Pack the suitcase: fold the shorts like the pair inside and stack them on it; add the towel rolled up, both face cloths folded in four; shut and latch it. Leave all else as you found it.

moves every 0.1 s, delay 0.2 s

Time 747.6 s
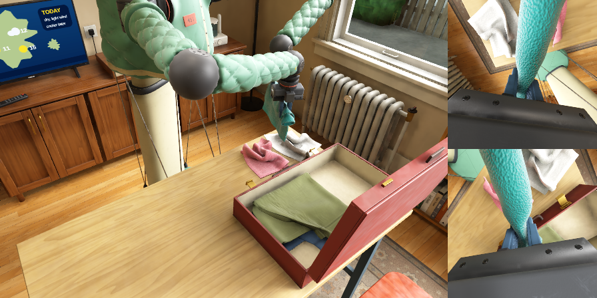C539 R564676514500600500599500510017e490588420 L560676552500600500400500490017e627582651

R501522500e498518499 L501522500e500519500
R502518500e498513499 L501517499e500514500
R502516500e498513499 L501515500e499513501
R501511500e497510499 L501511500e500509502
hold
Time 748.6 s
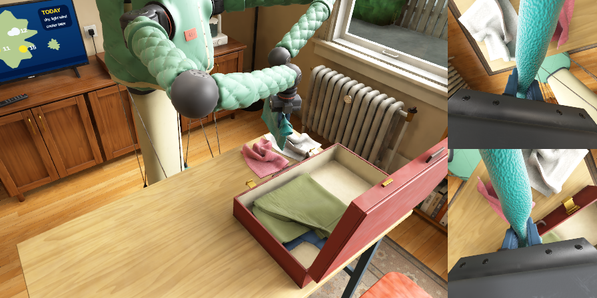C539 R564687514500600500599500510017e489599420 L560687553500600499400500490017e627593651

hold
L501502500
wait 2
R507501498500499500500 L506501498500499500500
R514500496500498500500 L511499496500498500500
R521499494500497500500 L517498494500497500500
R527498492500496500500 L523498492500496500500
R531497491500496500500 L525497490500496500500
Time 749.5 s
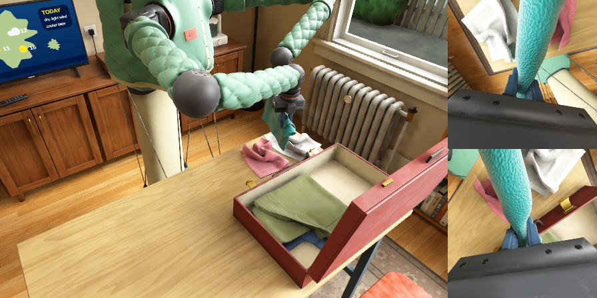C539 R568686513500600500599500512017e491599421 L564686551500600500401500488017e627593652

R530497491500496500500e510493506 L524497490500496500500e499493503
R530497491500495500500e511492506 L524497490500495500500e499492503
R530497491500495500500e510494506 L525497490500495500500e499494502
R531498490500496500500e510496506 L525498490500496500500e499495501
R530499490500496500500e510497506 L525499489500496500500e499496500
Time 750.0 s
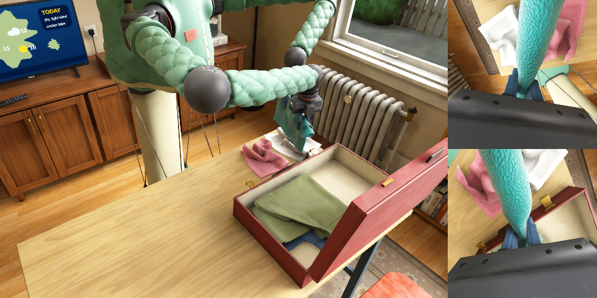C539 R584683508500600500598500520017e498598424 L577683546500600500402500480017e627591654

R530499489500496500500e509497506 L525499488500496500500e500496501
R530499489500496500500e510497506 L524499488500496500500e500497501
R529500489500496500500e510497506 L524499488500495500497e500497500
R529500489500495499500e509497506 L524500487500495500500e500497498
R529500489500495499500 L523500487500496500500e500498497
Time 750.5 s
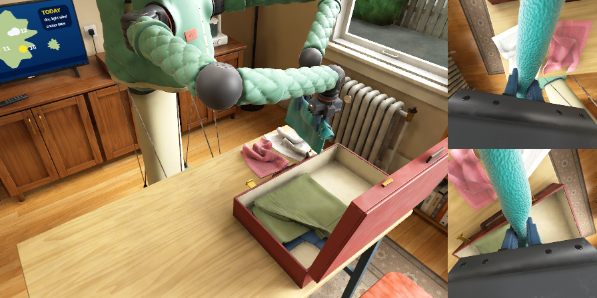C539 R600682502499600500596501527017e505598428 L590682540500600500404500472017e627591653

R529501489500496500500 L524500487500496500500e500498497
R529501489500496500500 L524501487500496500500e500498496
R530501488500496500500 L524502486500496500500e500498495
R529501487500496499500 L524502486500496499500e500498494
R529502488499496499500 L525501485500495499500e500498494
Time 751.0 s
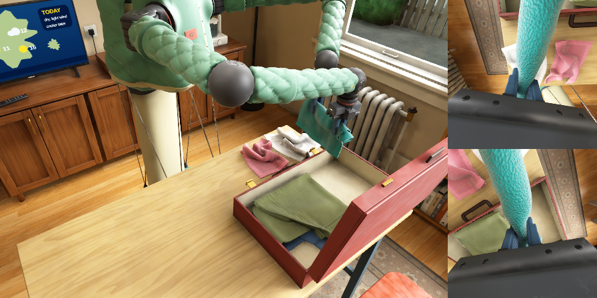C539 R616682496499600501594501535017e513599433 L602682533499600500406499466016e627592649

R529502487499496500500 L524501485500495500500e500499493
R529502487500496500500 L524502485500496500500e500499492
R529502486500496499500 L525502484500496500500e500499491
R529503487500495499500 L525502483500496500500e499498488
R529502487500495500500 L524502483500496499500
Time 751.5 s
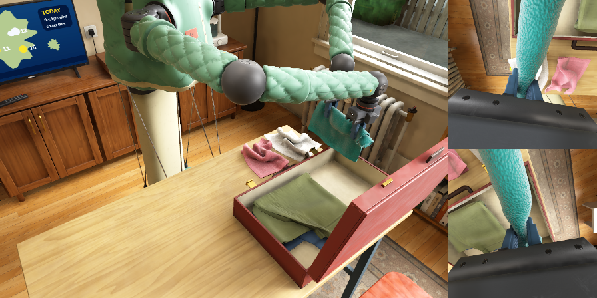C539 R631682489500600500591500541017e521601440 L615682525499600500409499458016e627593643

R528502487500496500500 L524502484500496499500
R529501486500496499500e513499512 L525501483500496500500
R528503486499496500500e514498514 L523503483500496500500
R528503485499496500500e515499516 L524503482499495499500
R528505486500496500500 L524504482500496499500
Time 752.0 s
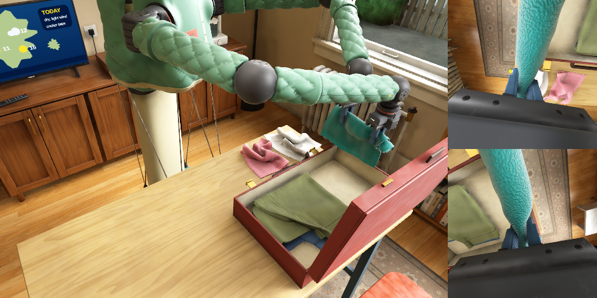C539 R647682482500600500587500548017e530604448 L628682516499600500412500452016e626594635

R529503486500496499500 L525502481500496500500
R527503486500496499500 L524503481500496500500
R523503487499497499500 L520504484500496500500e498500486
R517503491499497500500 L514503489e498496492
R509502495e504497505 L508501494500499499500e500498497
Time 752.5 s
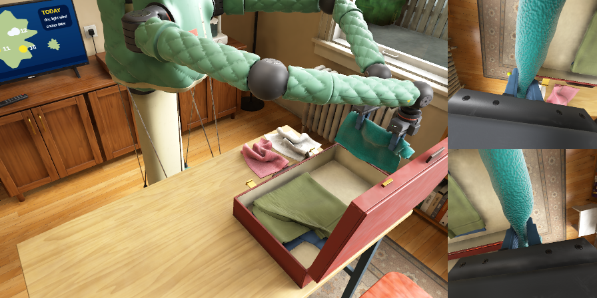C539 R660683475500600500584500554017e539608459 L640683506499600500416499446016e625598625

L503502498500499499500e500497502
R501500498500500499500 Le500494504
hold
hold
hold
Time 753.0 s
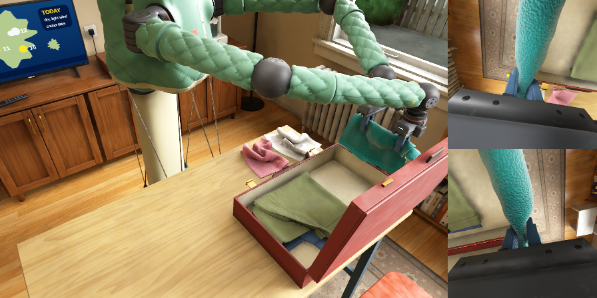C539 R662683474500600500583500555017e541609461 L642683505500600500417500445016e625597624

R502503499 L501502498
R502503499 L501502498
hold
L500502499
hold
hold
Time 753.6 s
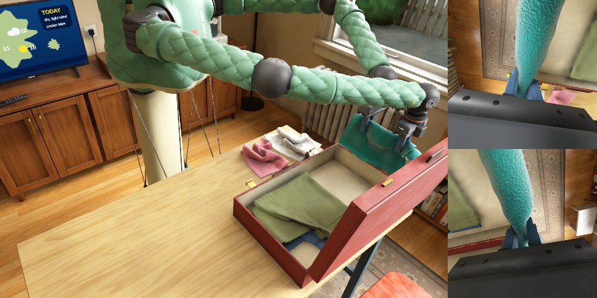C539 R663683473500600500583500555017e541609461 L642683505500600500417500445016e625597623

hold
hold
R505504500 L506503500
R511505501 L511505501
R516507502 L515507502
R517509502 L517510502
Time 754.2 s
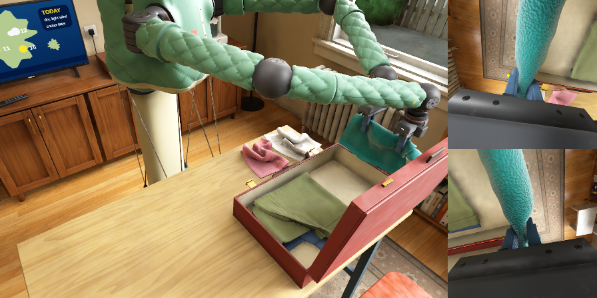C539 R665684474500600500583500555017e543610464 L644684505500600500417500445016e625598624

R514511501 L515511501
R510512499e507501510 L510512499
R505515498 L504514497
R501518496 L500517496
R498521496 L498521496
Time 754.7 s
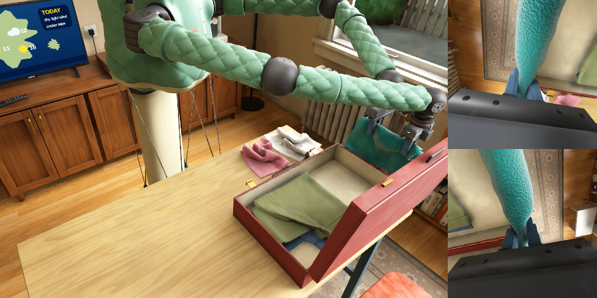C539 R671689474500600500583500555017e548614473 L650689506500600500417500445016e625602622

R498520495 L497520495
R497518495 L496518495
R495515494 L495514495
R492511492 L492511493
R489508491 L489508491e499497496
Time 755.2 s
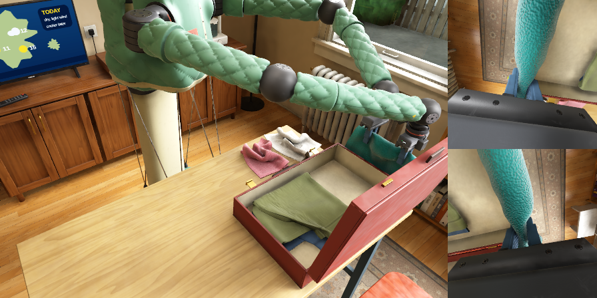C539 R668698473500600500583500555017e547619472 L648698504500600500417500445016e624607620

R486507489 L486507489e499497494
R485507488e484493476 L485507488e500498493
R485509488 L485508488
R487507489 L487507488
R486511490 L486510489
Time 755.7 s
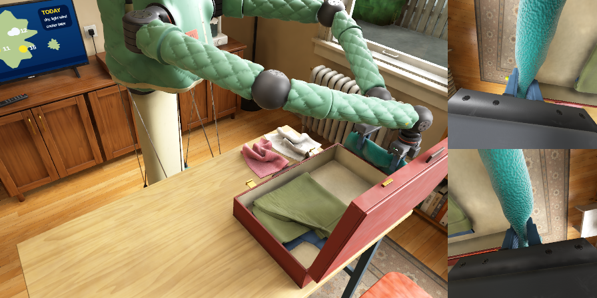C539 R661701467500600500583500555017e540618462 L640701499500600500417500445016e623608615

R487509489 L486509489
R488510490 L487510490
R489511491 L489511492
R492513493 L492513494
R496515496e495500494 L495514496e499501497
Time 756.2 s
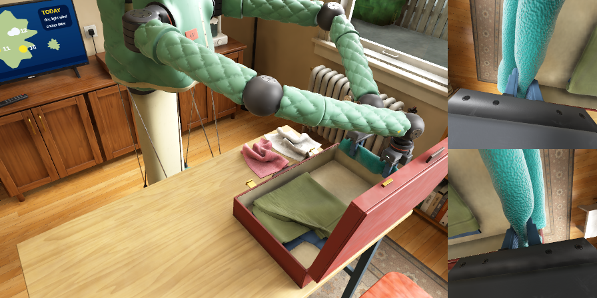C539 R653706462500600500583500555017e533620454 L633706493500600500417500445016e621611610

R498518499 L497517497e499503498
R499518499 L499518498e499505498
R500517499 L500518500e499504500
R501512499 L502513500
R501508500 L501508500
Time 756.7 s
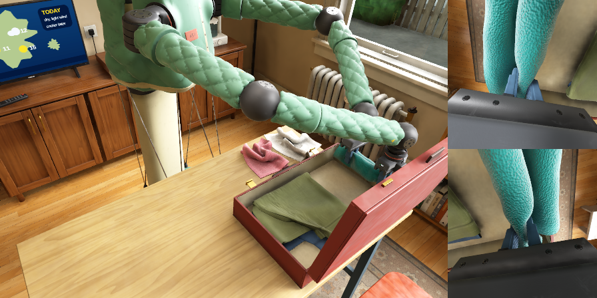C539 R651714461500600500583500555017e533623454 L630714492500600500417500445016e620615608

hold
hold
hold
hold
hold
R502502501
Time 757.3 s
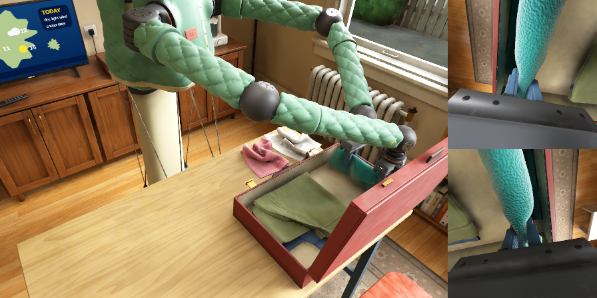C539 R651715461500600500583500555017e533624454 L630715492500600500417500445016e620616607

L501501501
hold
hold
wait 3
R501497500 L502498500
R502492500500499501500 L502493500500499500500
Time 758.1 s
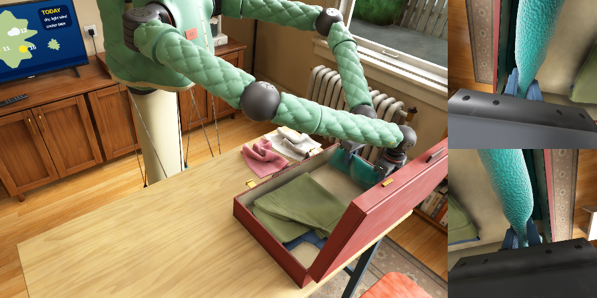C539 R651715461500600500583500555017e533624454 L630715492500600500417500445016e620616608

R502487500 L502487500
R503484501500498500500 L502484500500498500500
R504482501 L502483500
R504483502 L502483501500499501500
R504484502500499501500 L503483501500499501500e503485506
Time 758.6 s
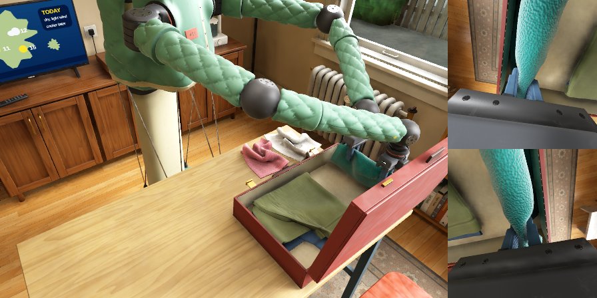C539 R652707461500600500582500557017e533620453 L631707492500600500418500443016e621612609

R505483502500498501500e500485497 L504483501e501484505
R506482503e501481499 L504483501500499500500e502485506
R508479503 L506480503
R507484505500500500500 L507483505
R509482505 L510482505
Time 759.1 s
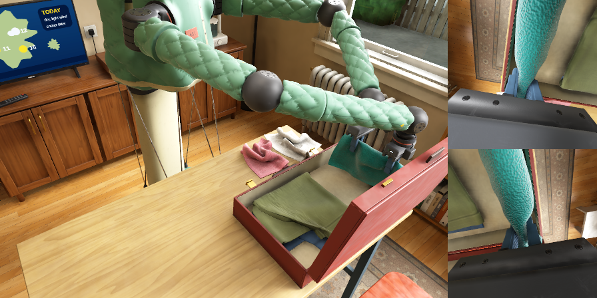C539 R654696463499600500581501558017e534614454 L632697493500600500418500442016e622605612

R510485505 L510485506
R511488506 L511488506
R512492508 L512491507
R515495509 L514494508e502489511
R517498510e510494514 L517497510
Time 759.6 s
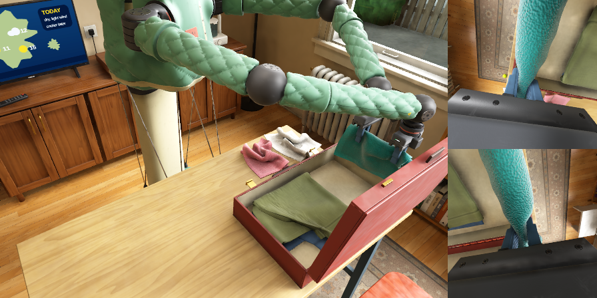C539 R659688466500600500582500558017e538611458 L638688497500600500418500442016e623602616

R518499511 L519498511
R519497511 L519499512
R516502511 L516503511
R513505507 L513505507
R509511504 L509510504
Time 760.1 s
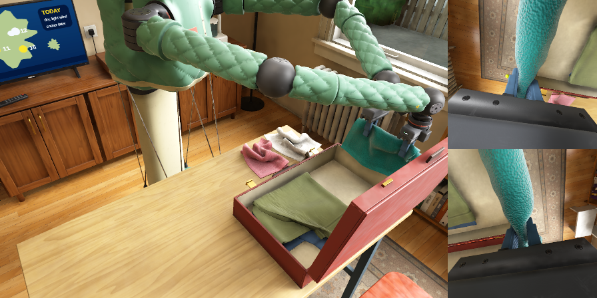C539 R668686473499600500582500558017e546612469 L647686503500600500418499442016e624600621

R507518503 L506517502
R506523501 L505522502
R505524500 L503523500
R502522499 L501522499
R497518496e493500490 L496519496
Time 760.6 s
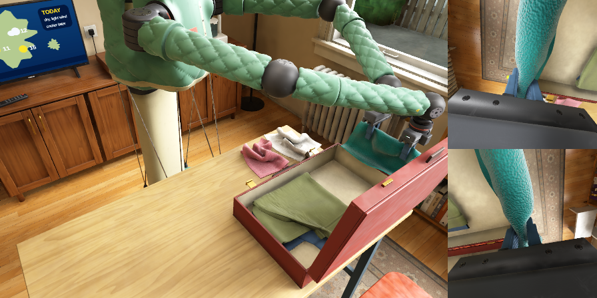C539 R671695475499600500582501558017e550618477 L650695505500600500418499442016e624605621

R492516492 L491516492
R487515489 L487515490e499502492
R486514488 L486514489e498499494
R486512489 L486511488
R487511490 L486510489
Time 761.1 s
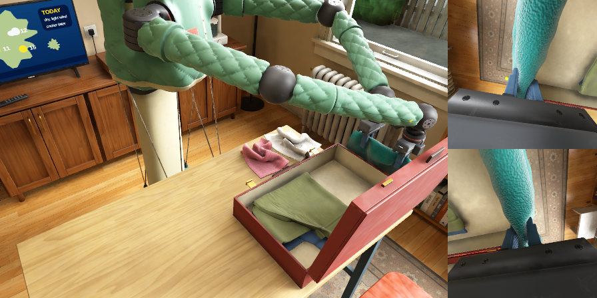C539 R666703471500600500582500558017e546620470 L645703502500600500418500442016e623609618

R486512489 L486511490
R487508489 L487509489
R487510489 L486511489
R489513491 L488514491
R492513492 L492513493
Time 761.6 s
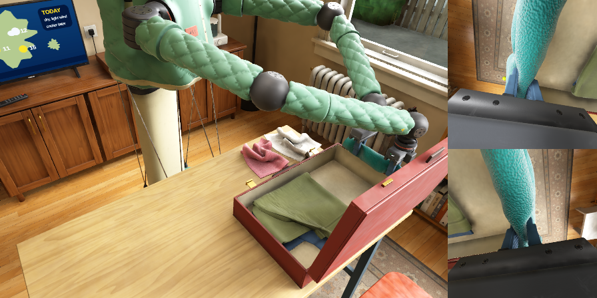C539 R658707466500600500582500558017e539620461 L637707496500600500418500442016e622612613

R495510495 L495510495
R498506498
L500503500
R501502500
hold
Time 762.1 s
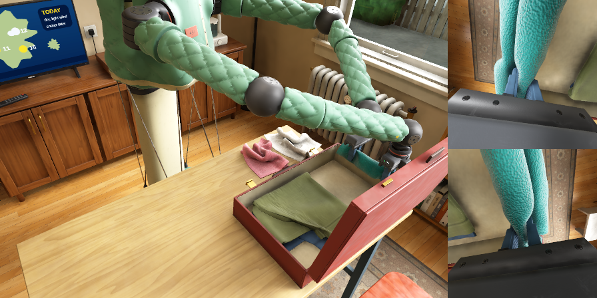C539 R655711464500600500582500558017e536622458 L634711494500600500418500442016e621614611

hold
L501502499
hold
L501502499
L501502499
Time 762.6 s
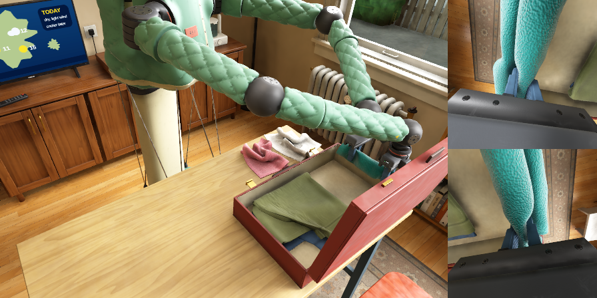C539 R655711463500600500582500558017e536622458 L634711494500600500418500442016e621614610

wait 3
R501503500
R501504500 L501503499
R501506499 L501505499
R501507499 L500507500
R501507499 L500507500
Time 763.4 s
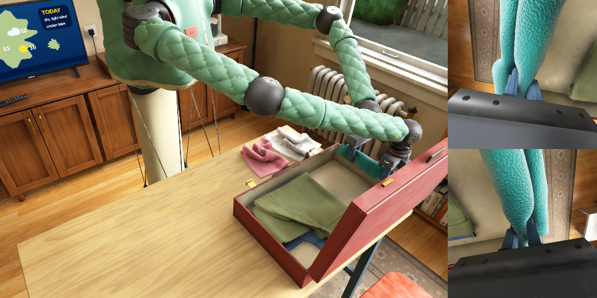C539 R655711464500600500582500558017e536623459 L634711494500600500418500442016e621615610

R501507499 L501507500
R501508500 L501507499
R501508500 L500507499
R502507499 L501507499
R502507499 L501507500
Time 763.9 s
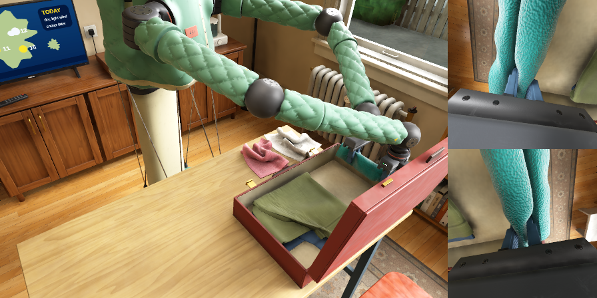C539 R655714464500600500582500558017e537625459 L633714494500600500418500442016e620617610

R501508500 L501507500
R501508500 L501507500
R502507500 L501507499
R502507500 L501507499
R501508500 L501507500
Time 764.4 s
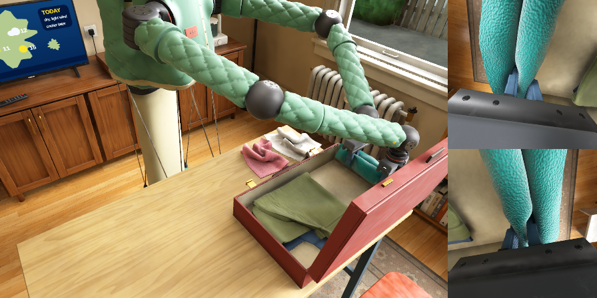C539 R655717463500600500582500558017e537627460 L633717494500600500418500442016e620618609

R501508499 L501508500
R501508499 L501508500
R501508500 L501507499
R501507500 L501507499
R502507499 L501507500
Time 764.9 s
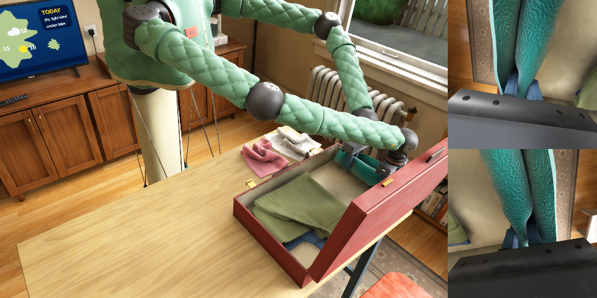C539 R655721463499600500582500558017e537629461 L633720494500600500418500442016e620621609

R502507499 L501507500
R501508500 L501507500e501496499
R501508499 L501508500
R501508499 L502507499
R501507500e499496497 L501507499
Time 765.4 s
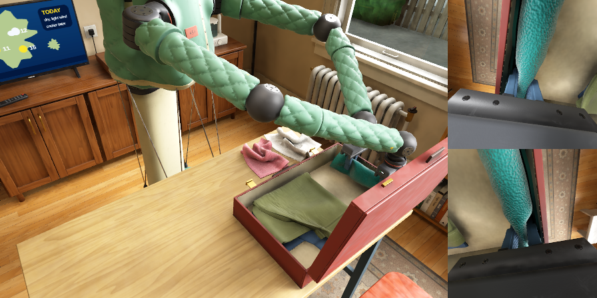C539 R655724463500600500582500558017e537631463 L633723494500600500418500442016e619621608

R501508500 L501507500
R501507499 L501508500
R501508500500500500500 L501508500
R502508500 L500508499
R502508499 L501508499
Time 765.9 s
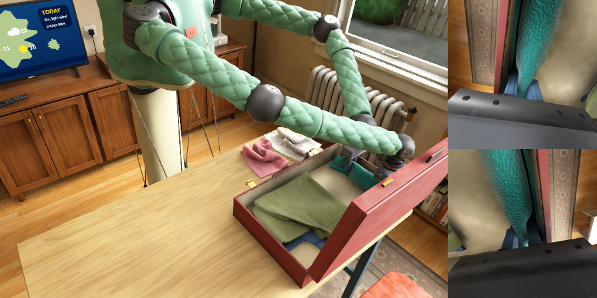C539 R655726463500600500582500558017e538632464 L633726494500600500418500442016e619623607

R502508499 L501508500
R501507500 L501508500
R501507500 L501508500
R502506499 L501507500
L501506499
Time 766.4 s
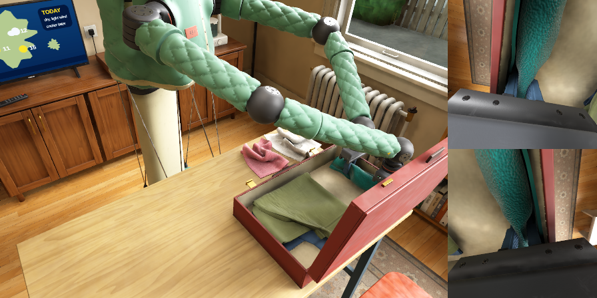C539 R655729463500600500582500558017e538634465 L633729494500600500418500442016e618625607

R501503499 L501502499
R501502499
hold
R502503500
hold
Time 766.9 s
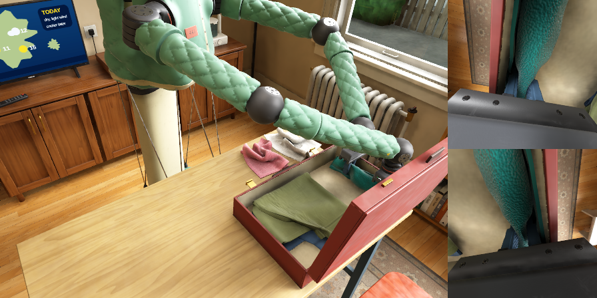C539 R655730463500600500582500558017e538634465 L633729494500600500418500442016e618625607

hold
R499500499500500500511 L500502499501500500512
R497499498500500499526 L498501497501501500527
R496499495 L495501495
R495500494500500500540 L496501496500500500519
R494500495500500501540 L496500496
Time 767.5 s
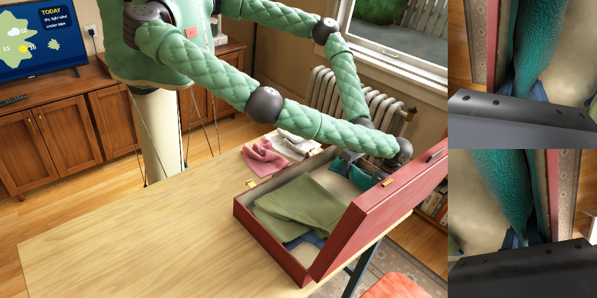C539 R654729463501600500582500558017e536633462 L632729493500600500418500443043e618625606

R495501497500500501540 L498500498
R498502498500500500519 L498501498
hold
hold
hold
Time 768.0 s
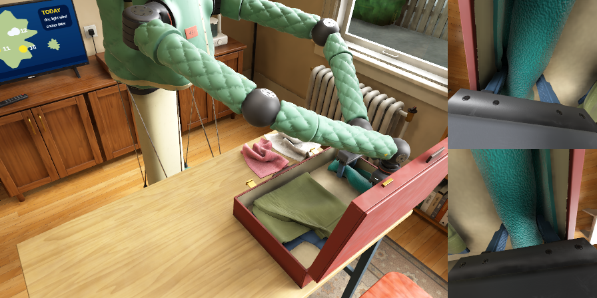C539 R651729461500600500582500557057e534632459 L629729492500600500418500443058e617625605

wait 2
R501499500 L501498500
R502495499 L502495500
R502491499 L502491500
R502489500 L501488500
R502488500 L501487500
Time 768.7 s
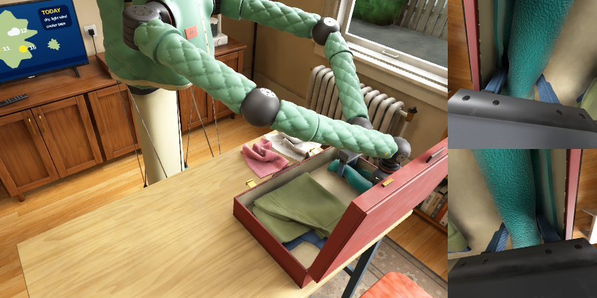C539 R651726461500600500582500557058e534631458 L630726491500600500418500443058e618624605

R502487500501500501500 L501488500500500500500e504486504
R502487500e498486493 L501487499
R502487500 L502487499
R502486500 L502487500
R501488500 L501487501
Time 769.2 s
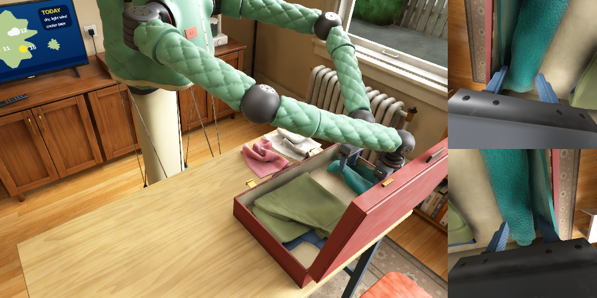C539 R651718461500600500582500557058e534626456 L630718491500600500418500443058e619618607

R502487499 L501486500
R502487499 L501487500
R501487500 L501488499500500500500
R500488500 L501488499
R500488499 L500488499
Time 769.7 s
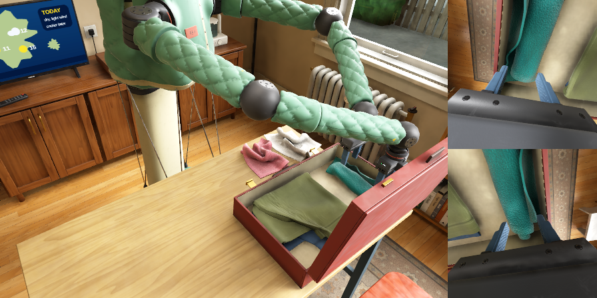C539 R651709461500600500582500557058e532622454 L630709491500600500418500443058e620614608

R500487498 L499487499
R499487498e493485490 L498487498e501486502
R498488498e493484490 L498487497e501485501
R497488497 L497487497
R497488497500500500500 L497489498
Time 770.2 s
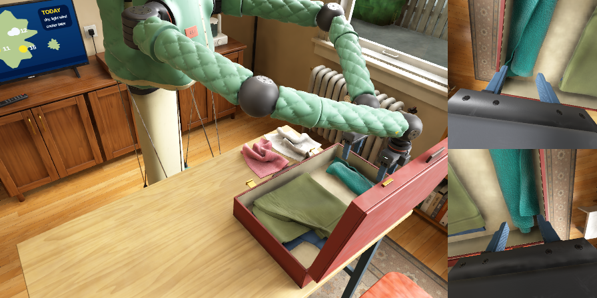C539 R650702460500600500582500557058e531617451 L628701491500600500418500443058e621609609

R499490498 L499490497
R500494499 L499493498
hold
R501501499
hold
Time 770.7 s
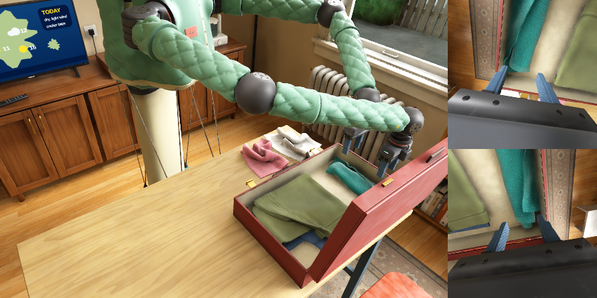C539 R649696459500600500582500557058e529614448 L627696490500600500418500443058e621607609

hold
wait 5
R499505499500500500496 L499504499500500500496
R497507497500500500489 L496506498500500500488
R495510494 L492510497
R494512494500500500492 L491512496500500500493
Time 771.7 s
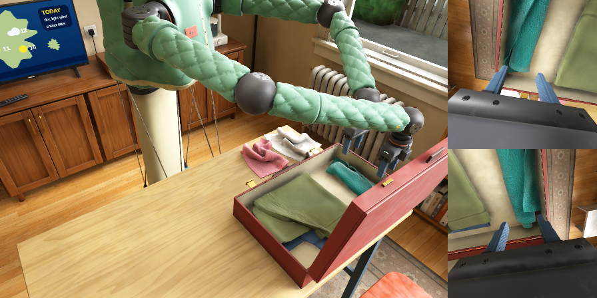C539 R648697459500600500582500557052e528614447 L626697490500600500418500443048e621607608

R493513494 L492513496
R493513494500500500492 L493513496500500500492
R494514494 L492514496e499502497
R495514495500500501492e493500494 L493514496500500500492e499501496
R495515496e494498495 L494514496e498502496
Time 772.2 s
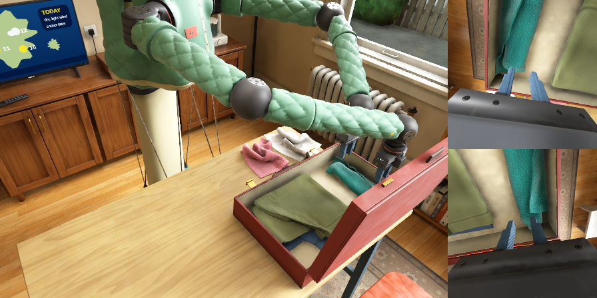C539 R644703455500600500582500557031e524618444 L621703488500600500418501443031e620611606

R496513496499500500494 L495514497500499501494e498503497
R496517497 L495516498
R497516497500500500495 L497515497499500500495
R496516497 L497516497
R497515496500500500496 L497516497500500500496
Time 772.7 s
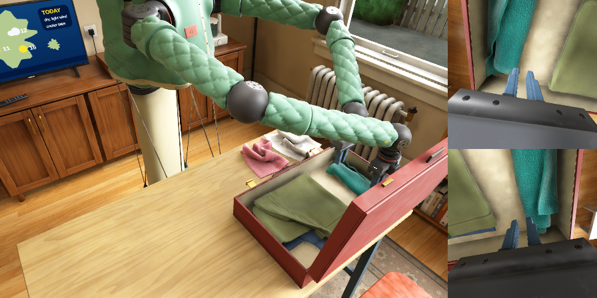C539 R640710453500600500582500557012e523620444 L617710486500600500418500442012e618615603

R497517497 L497516497
R498518498500500500495 L497517498500500500495
R499516498 L498517499
R500516499 L500517499e499504497
R500518500 L501518500e499504496
